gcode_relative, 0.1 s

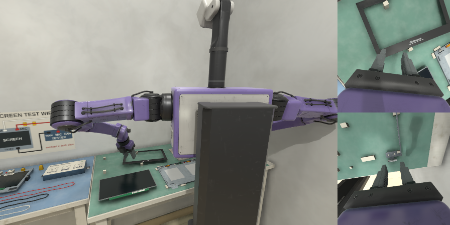R 337 -384 46, 0 0 -100, 33 -95 0, 35. L 364 400 75, 39 -16 -91, -37 -93 0, 44. Base. Camera -531 214 538, 98 -6 -21, -6 -100 1

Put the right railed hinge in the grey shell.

T1 G91 G1 X0.2 Y0.0 Z-5.3
